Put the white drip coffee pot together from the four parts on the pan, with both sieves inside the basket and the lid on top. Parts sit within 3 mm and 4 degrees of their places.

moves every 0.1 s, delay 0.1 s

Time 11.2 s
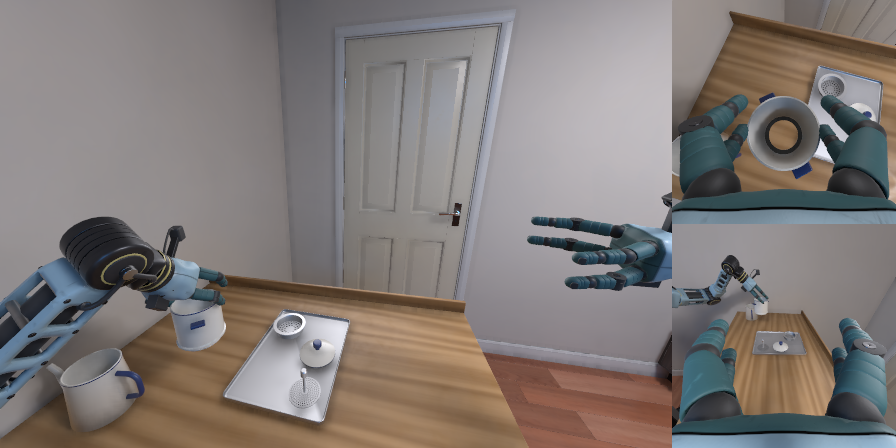C517 R583533337406507532531489594112t519434631i519566631m481566631r481434631e609583271 L425565356492571570599499513075t519546631i519455631m481452631r481548631e388576278 E502517

L474492495500477501500e496482500
L474492494500477501500e496481500
L473493494500477500500e497483500
L473494494500477500500e498483500
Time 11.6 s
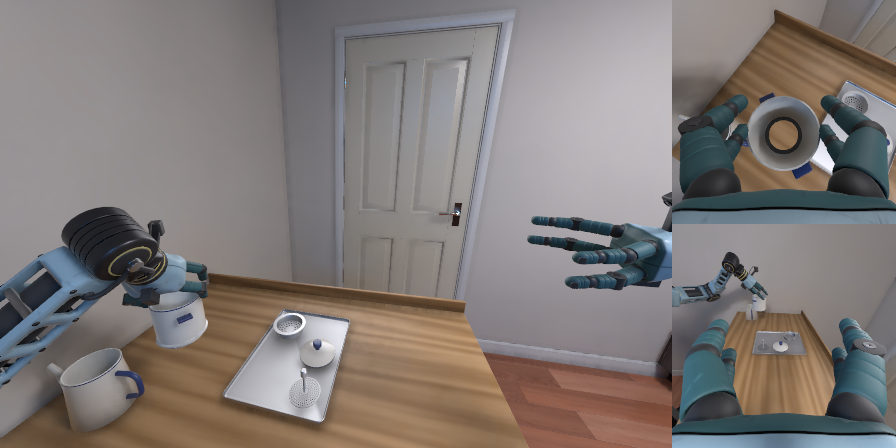C517 R583533337406507532531489594112t519434631i519566631m481566631r481434631e609583271 L417563355475571566593500536075t519546631i519455631m481452631r481548631e387571278 E502517

L473494494500477500500e498483500
L473495493500477500500e498484499
L473497493500477500500e499487500
Re500498500 L473498493500477500500e498483498
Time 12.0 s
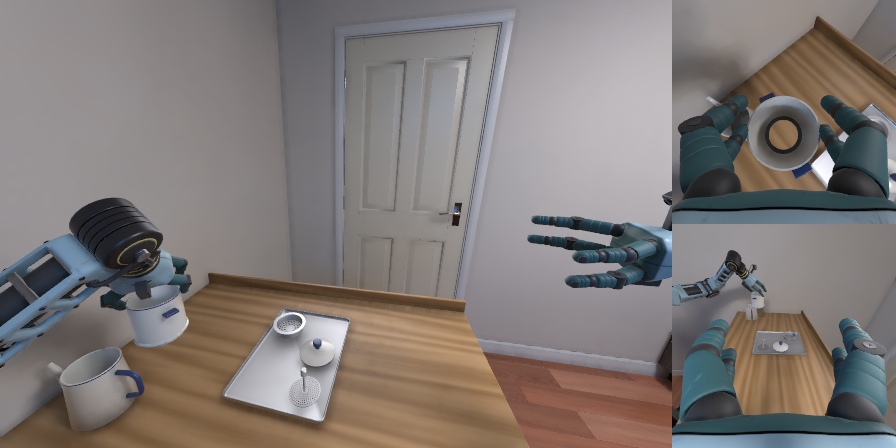C517 R583533337406507532531489594112t519434631i519566631m481566631r481434631e609583271 L408561353458571556580500560075t519546631i519455631m481452631r481548631e386565277 E502517

L473500492500477501500e497479495
L473501492500477500500e496474493
L472503490500478500500e495473490
L469506489500482500500e492482486
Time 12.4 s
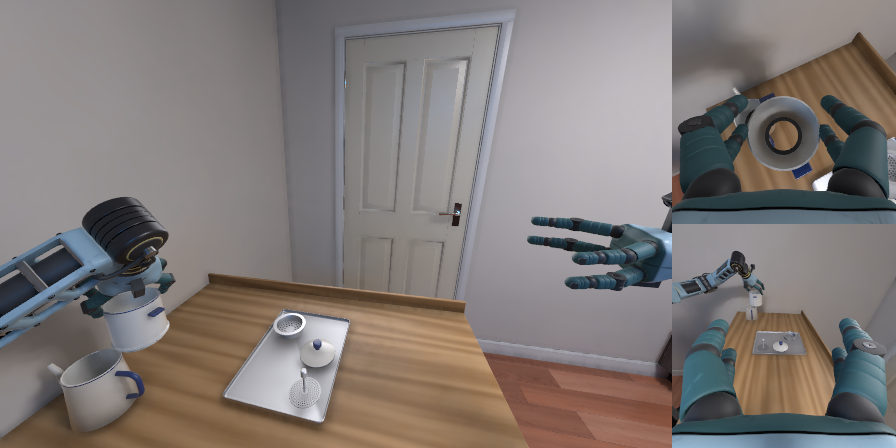C517 R583533337406507532531489594112t519434631i519566631m481566631r481434631e609583271 L398562351444571543561500580075t519546631i519455631m481452631r481548631e385559276 E502517

L468508487500488500500e490493484
L473509488e489501483
L480509490500497500500
L489505494
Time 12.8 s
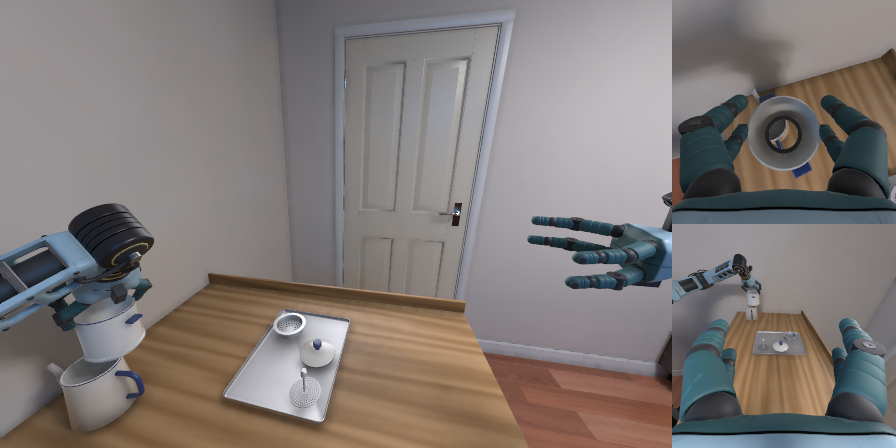C517 R583533337406507532531489594112t519434631i519566631m481566631r481434631e610583271 L388565347438571535549500587075t519546631i519455631m481452631r481548631e381555270 E502517

hold
hold
hold
hold
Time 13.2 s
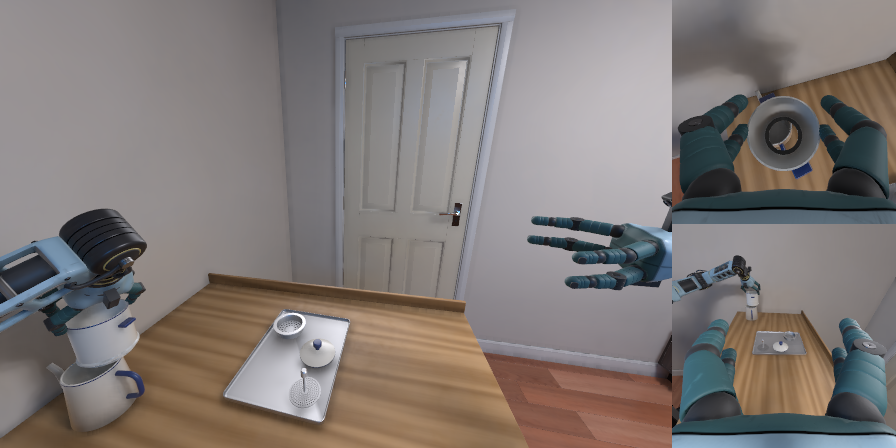C517 R583533337406507532531489594112t519434631i519566631m481566631r481434631e610583271 L386566346438571534548500588075t519546631i519455631m481452631r481548631e380555268 E502517

hold
hold
hold
hold
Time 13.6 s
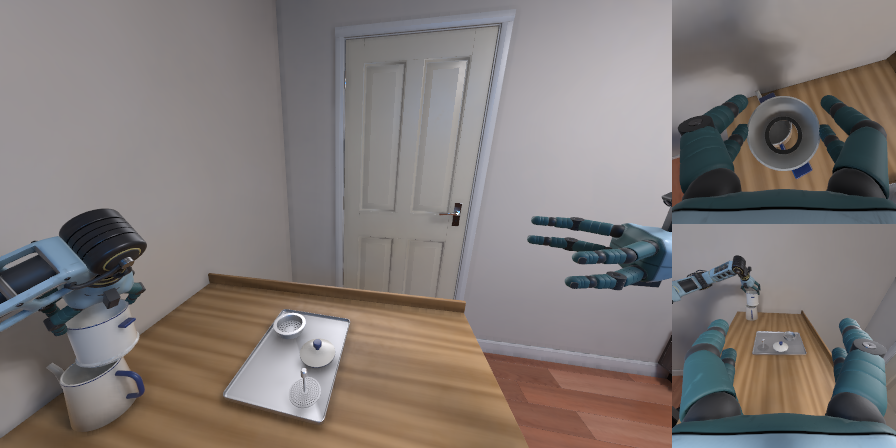C517 R583533337406507532531489594112t519434631i519566631m481566631r481434631e610583271 L386566346438571534548500588075t519546631i519455631m481452631r481548631e380555268 E502517

hold
L495500497
L490501495
L485502493
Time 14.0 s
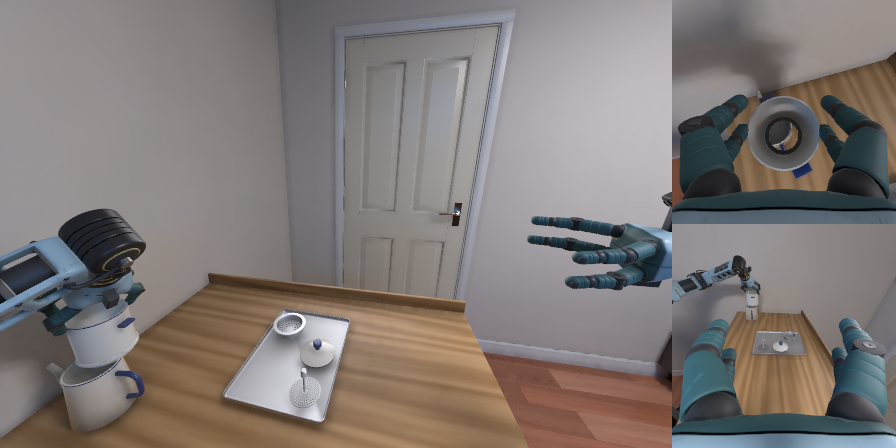C517 R583533337406507532531489594112t519434631i519566631m481566631r481434631e609583271 L385566346438571534548500588075t519546631i519455631m481452631r481548631e380555268 E502517

L482503492
L483505492
L486506493
L492508496500501500500
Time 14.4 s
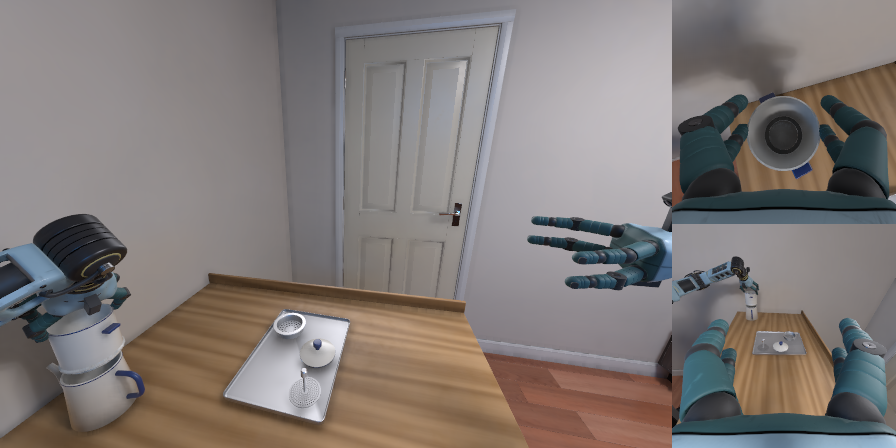C517 R583533337406507532531489594112t519434631i519566631m481566631r481434631e610583271 L379567344438571534548500588075t519546631i519455631m481452631r481548631e378556264 E502517

L496510497
L499511499
L500511499
L500509498
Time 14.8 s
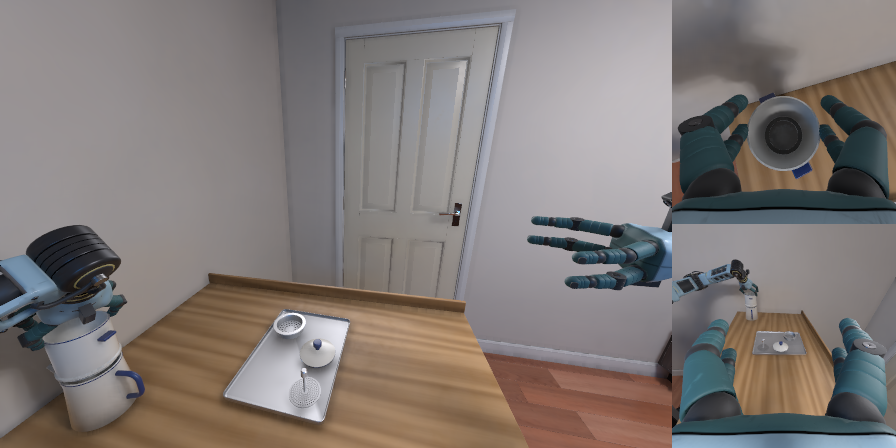C517 R583533337406507532531489594112t519434631i519566631m481566631r481434631e610583271 L378572343438571534549500587075t519546631i519455631m481452631r481548631e376558261 E502517

L500506498
L500503499
hold
L501500499
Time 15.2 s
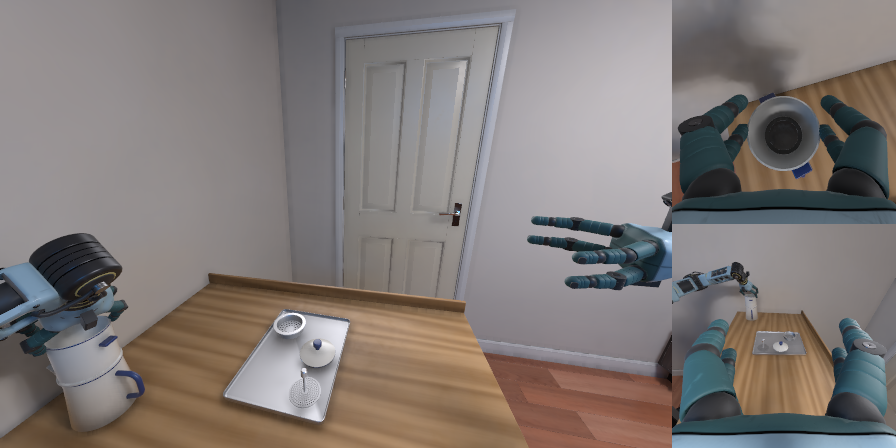C517 R583533337406507532531489594112t519434631i519566631m481566631r481434631e610583271 L378574343438571534549500587075t519546631i519455631m481452631r481548631e376558260 E502517

hold
hold
hold
hold
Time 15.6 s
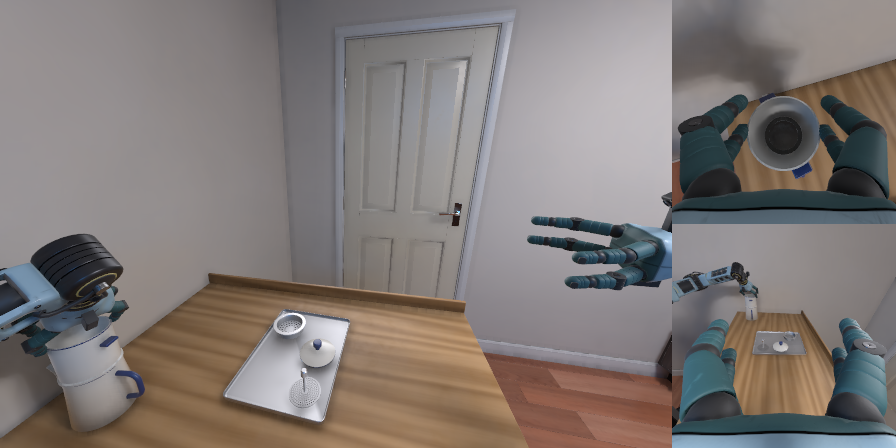C517 R583533337406507532531489594112t519434631i519566631m481566631r481434631e610583271 L378574343438571534549500587075t519546631i519455631m481452631r481548631e376558261 E502517

Lt500512501i500494501m500497502r500503502
Lt500517499i500490500m500491500r500509500
Lt500517498m500488498r500512498
Lt500516496i500491499m500487497r500513497
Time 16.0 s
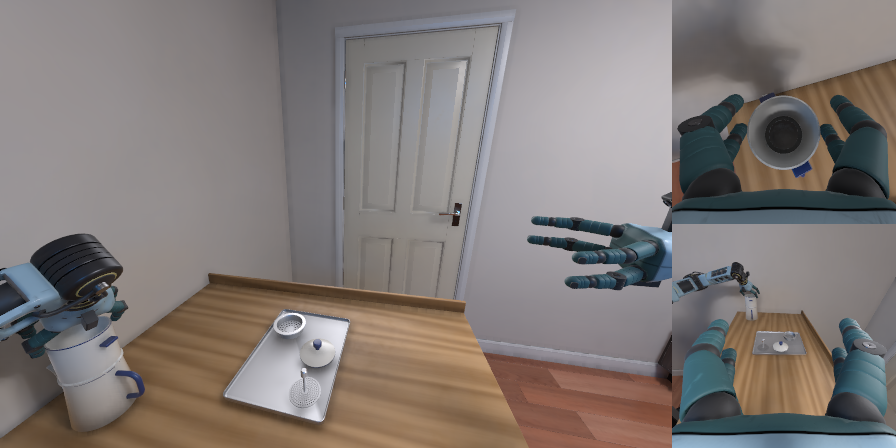C517 R583533337406507532531489594112t519434631i519566631m481566631r481434631e610583271 L378574343438571534549500587095t519559631i519448631m481447631r481553632e376558261 E502517

Lt500514496i500492499m500491499r500509499
Li500493499
Li500493499m500496500r500504500
Li500494499m500495499r500505499
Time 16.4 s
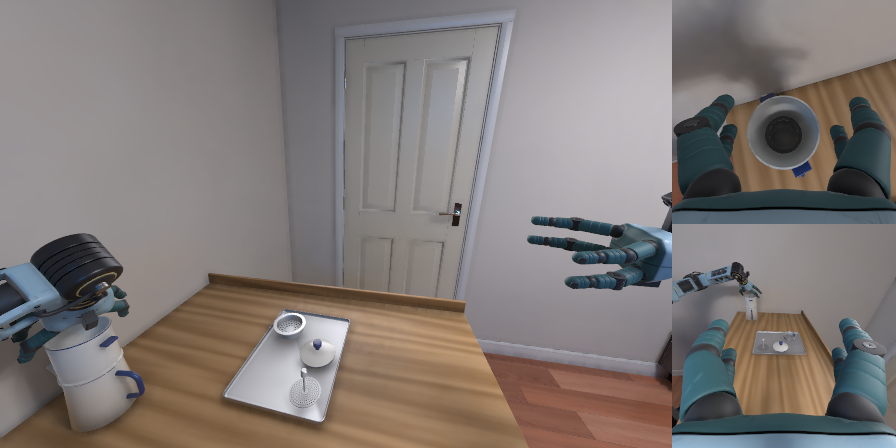C517 R583533337406507532531489594112t519434631i519566631m481566631r481434631e610583271 L378574343438571534549500587112t519575627i519439630m481435630r481564630e376558261 E502517

Li500494499m500494499r500506499
Li500494499m500495499r500506499
Li500494499m500495499r500506499
Li500494498m500494498r500506498
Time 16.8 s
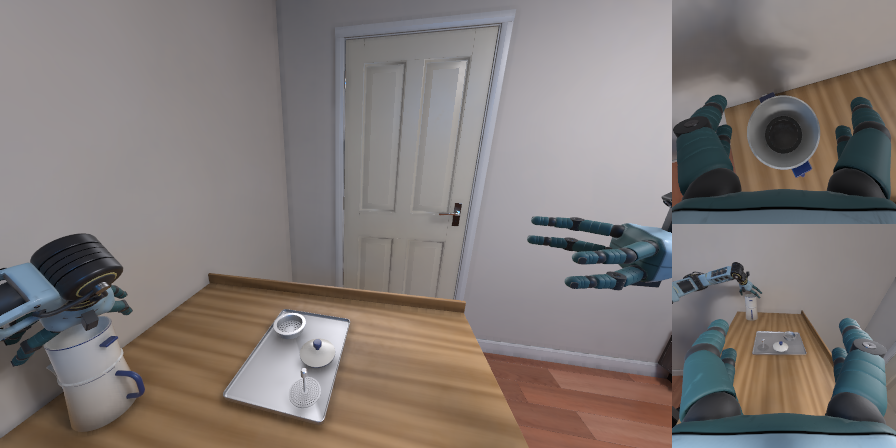C517 R583533337406507532531489594112t519434631i519566631m481566631r481434631e610583271 L378574343438571534549500587112t519576627i519431629m481429628r481572629e376558261 E502517

Li500494498r500504498
L500497499t500488504i500512502m500513503r500487503
L501485499t500478505i500519503m500521504r500479504
L506472499500501500500r500482503
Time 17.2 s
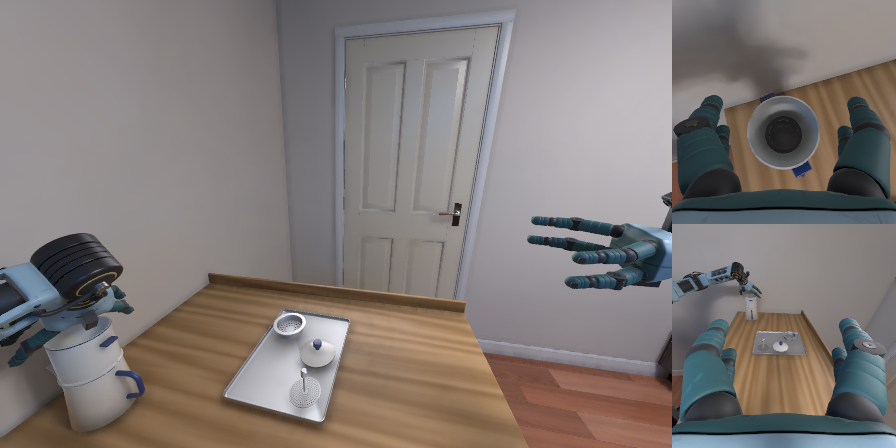C517 R583533337406507532531489594112t519434631i519566631m481566631r481434631e610583271 L378573343438571534549500587112t519569629i519433629m481432629r481568629e376558261 E502517

L523473500498506499500t500486501i500514501m500514501r500486501
L541483502495512498500t500489500i500513500m500512500r500488500
L551495503493517497500t500489500i500512500m500512500r500488500
L552501503491520497500t500489500i500512500m500511500r500489500
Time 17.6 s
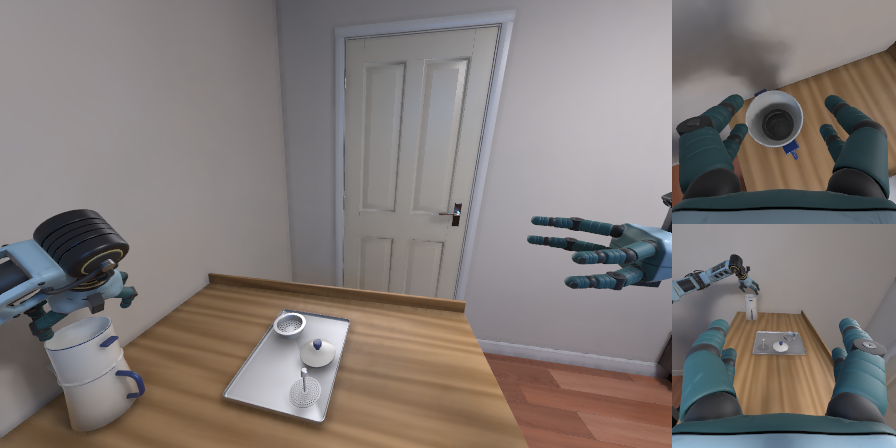C517 R583533337406507532531489594112t519434631i519566631m481566631r481434631e610583271 L387566344442573537556502583080t519548631i519452631m481451631r481549631e378556265 E502517

L550505503491521497500t500489500i500512500m500512500r500489500
L549507502491521497500t500489500i500512500m500512500r500488500
L549509503491521496500t500489500i500512500m500512500r500488500
L549510503490522496500t500488500i500512500m500512500r500488500
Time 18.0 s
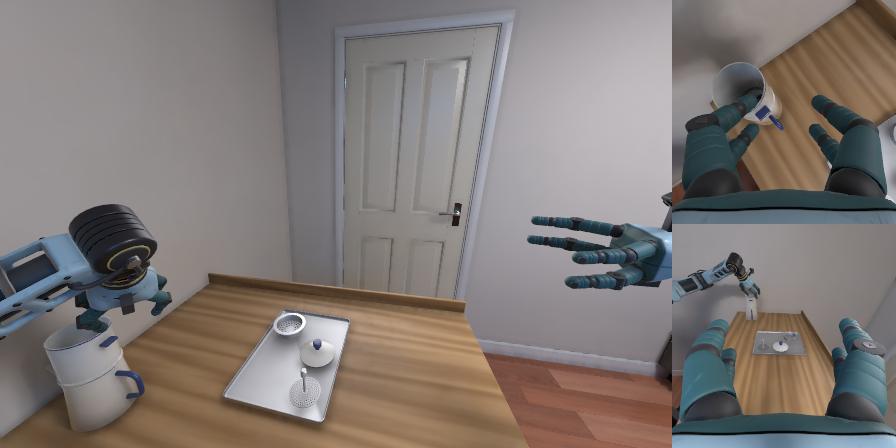C517 R583533337406507532531489594112t519434631i519566631m481566631r481434631e610583271 L407568346456579542577509564049t519533631i519468631m481466631r481534631e382555272 E502517

L549511503490522496500t500495500i500505500m500505500r500494500e512495516
L549511503490522496500t500495500i500505500m500506500r500495500e513497517
L548511503491521496500t500496499i500504499m500504499r500496499
L548511503491521496500t500491498i500513497m500513497r500487497
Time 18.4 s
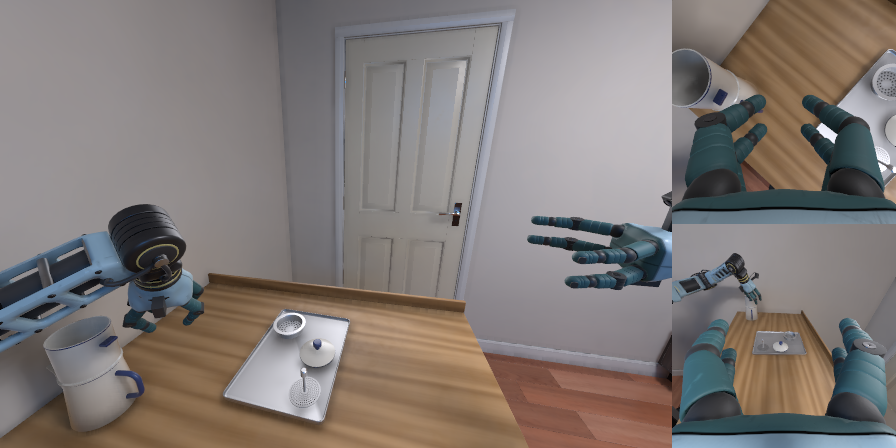C517 R583533337406507532531489594112t519434631i519566631m481566631r481434631e609583271 L424572347470586542591512541034t519525631i519475631m481474631r481527631e387554278 E502517

L548512503491522496500t500499500i500501500m500502500r500497500
L548512503491522496500
L548513503491522496500
L548513503491521496500t500502500
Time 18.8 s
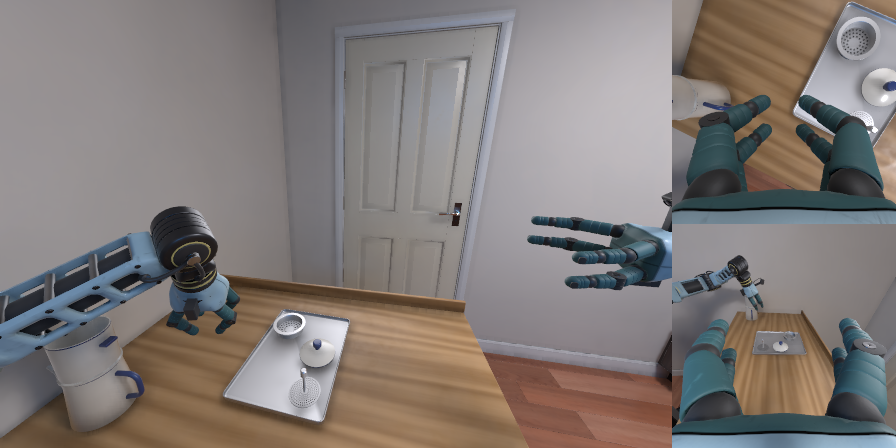C517 R583533337406507532532489594112t519434631i519566631m481566631r481434631e609583271 L441576348484591538598511515030t519523631i519477631m481477631r481523631e393555285 E502517

L547514503491522496500
L547514504491522496500r500501500
L547515504491522496500
L547515504491521496500
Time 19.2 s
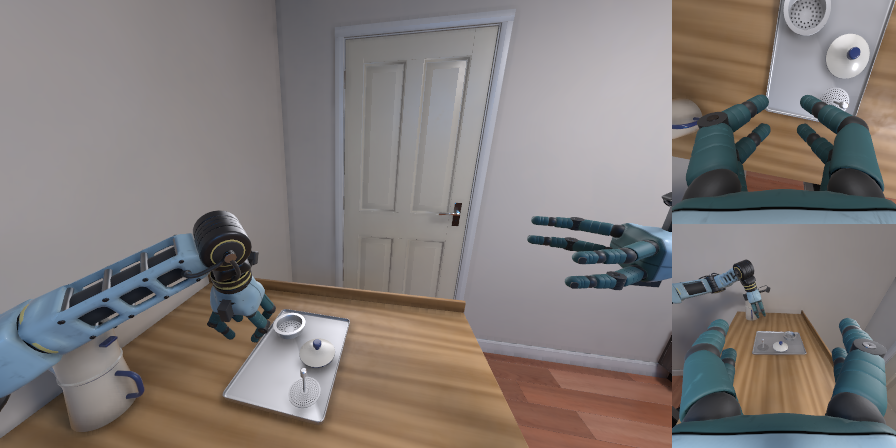C517 R583533337406507532532489594112t519434631i519566631m481566631r481434631e609583271 L456581350495595530599508491032t519524631i519476631m481476631r481524631e399555290 E502517

L548517504491520497500
L548518503492519497500
L544519503494514497500
L539519502497509498500
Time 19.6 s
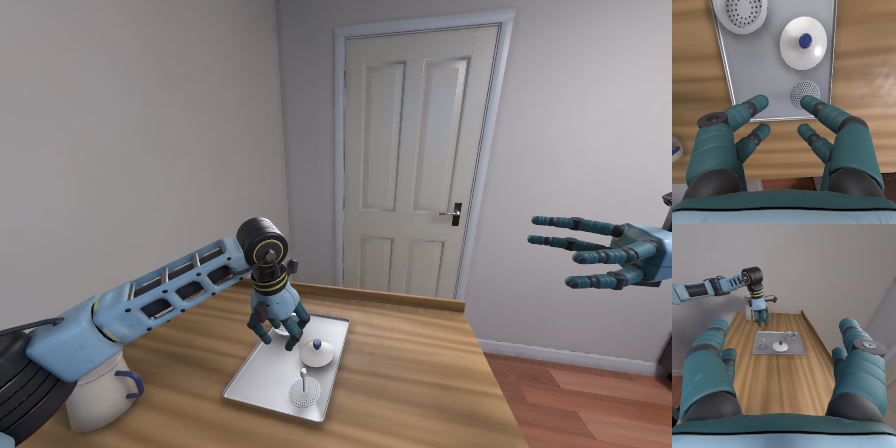C517 R583533337406507532532489594112t519434631i519566631m481566631r481434631e609583271 L473587351505598520594502467032t519524631i519476631m481476631r481524631e410557297 E502517

L528518501
L517516500
L507511499
hold
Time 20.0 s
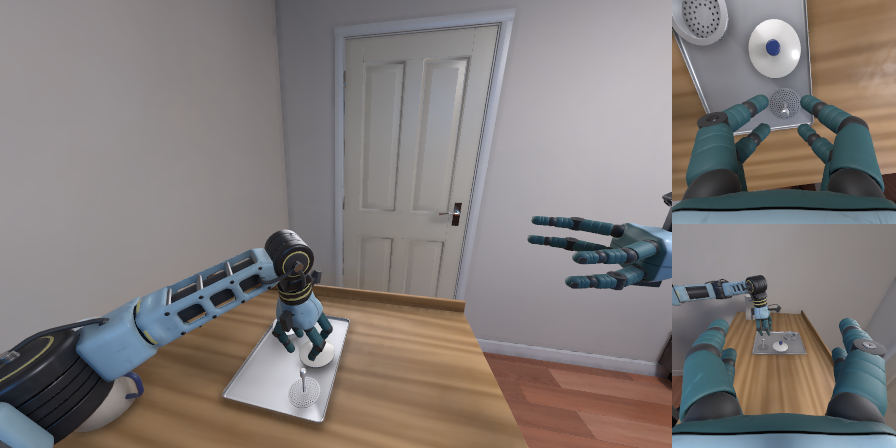C517 R583533337406507532532489594112t519434631i519566631m481566631r481434631e609583271 L482593352507598517593501462032t519524631i519476631m481476631r481524631e418559300 E502517

hold
hold
hold
L498506500
L497513500500501499500
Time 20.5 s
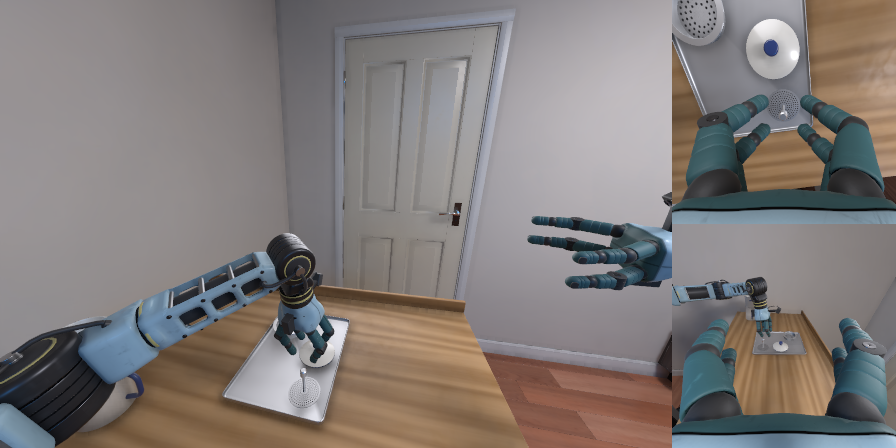C517 R583533337406507532531489594112t519434631i519566631m481566631r481434631e609583271 L483594352507598518593500462032t519524631i519476631m481476631r481524631e418560300 E502517

L497519500
L497521499
L498520499
L499517499
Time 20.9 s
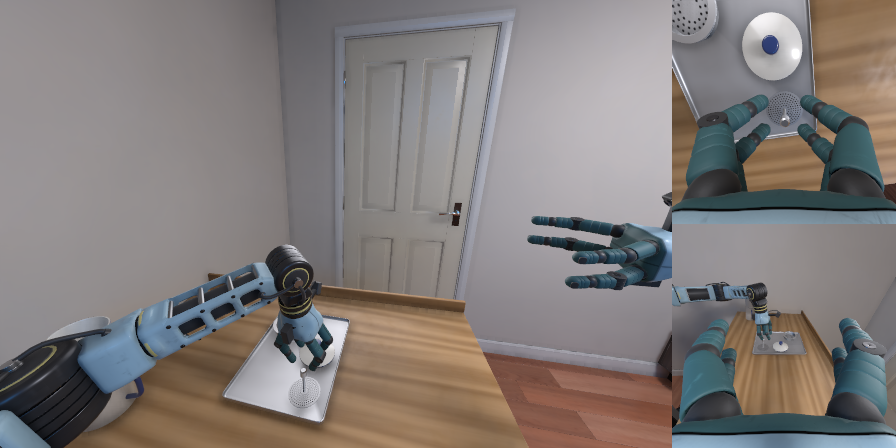C517 R583533337406507532531489594112t519434631i519566631m481566631r481434631e609583271 L482601352508598518592500462032t519524631i519476631m481476631r481524631e417563300 E502517

L499512499
L499509499
hold
hold
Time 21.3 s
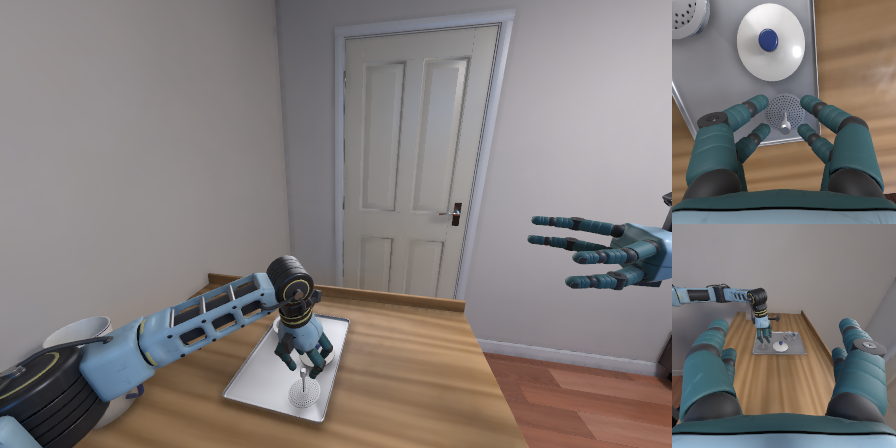C517 R583533337406507532531489594112t519434631i519566631m481566631r481434631e609583271 L482605352508598518592500462032t519524631i519476631m481476631r481524631e416565299 E502517

hold
hold
Lt500518500i500484500m500511500r500489500
Lt500531500i500480501
Li500480501m500511500r500489500
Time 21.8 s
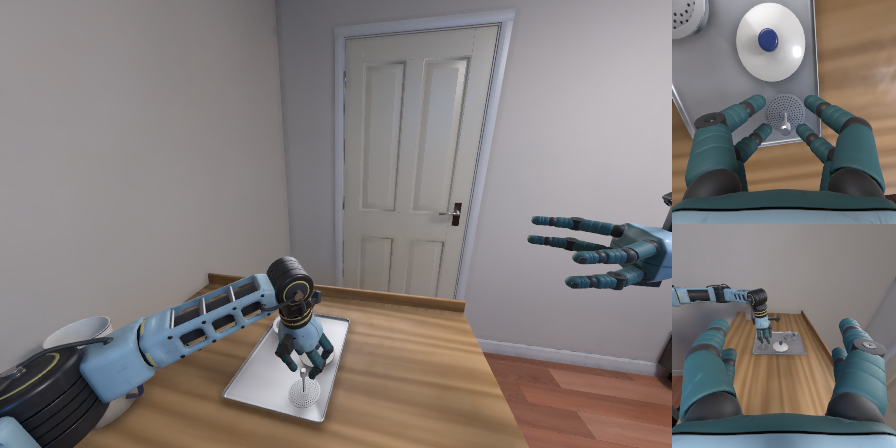C517 R583533337406507532531489594112t519434631i519566631m481566631r481434631e609583271 L482605352508598518592500462060t519541632i519465632m481483631r481517631e416565299 E502517

Lt500519500i500485500
Lt500514499i500488500r500496500
Lt500513498i500490500m500505499r500494499
Lt500511498i500491500m500507498r500492498
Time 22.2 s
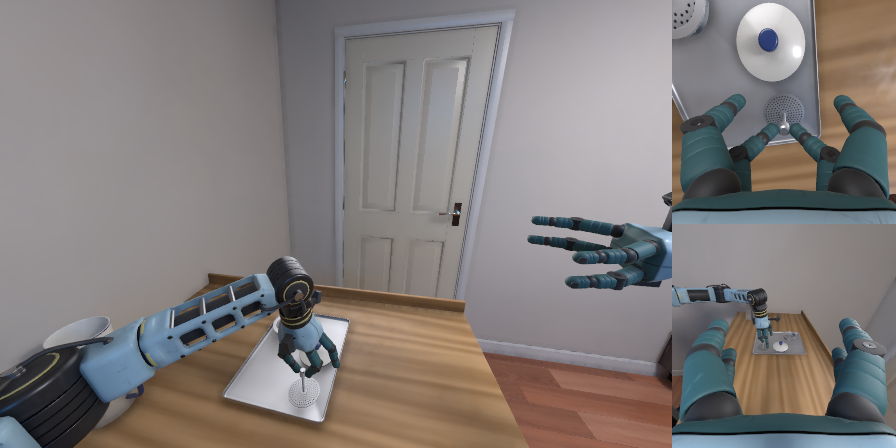C517 R583533337406507532531489594112t519434631i519566631m481566631r481434631e609583271 L482605352508598518592500462096t519562631i519450632m481487632r481514632e416565299 E502517

Li500492499m500509497r500490496
Li500492499m500511496r500488495
Li500492499m500513495r500487494
Li500493499m500514494r500486494
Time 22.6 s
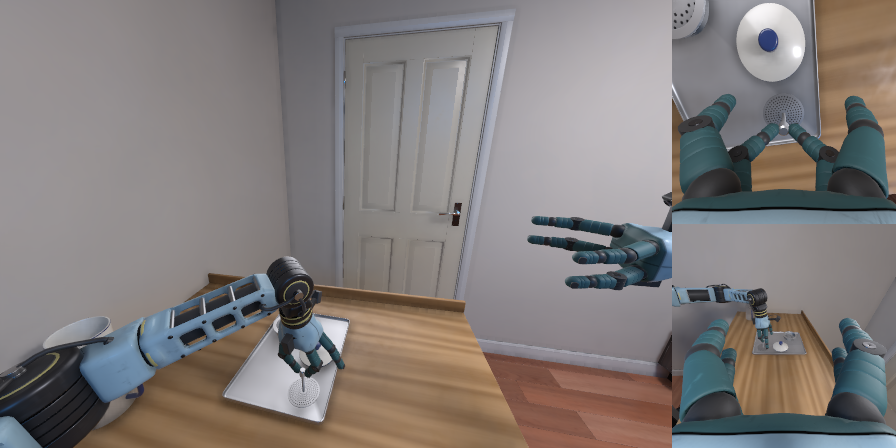C517 R583533337406507532531489594112t519434631i519566631m481566631r481434631e609583271 L482605352508598518592500462112t519571629i519439631m481487632r481512632e416565299 E502517

hold
hold
L499498499
L499496499
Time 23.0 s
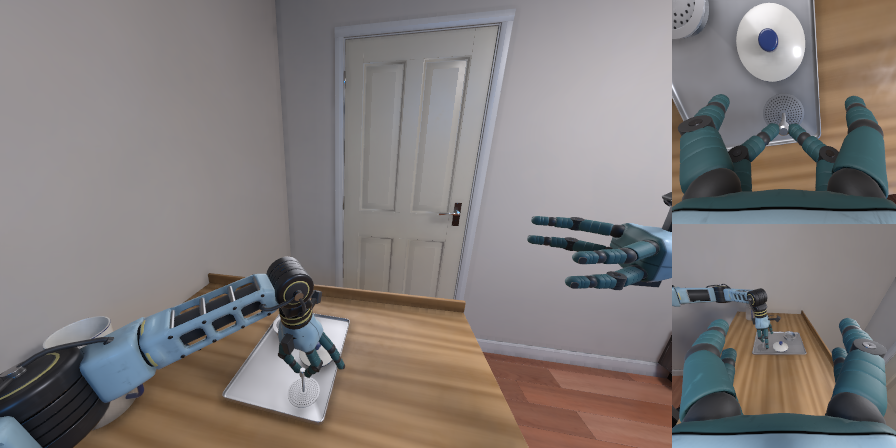C517 R583533337406507532531489594112t519434631i519566631m481566631r481434631e609583271 L482605352508598518592500462112t519571629i519435631m481487632r481512632e416565299 E502517

L499488499
L499480499
L497468498500499500500
L493460498
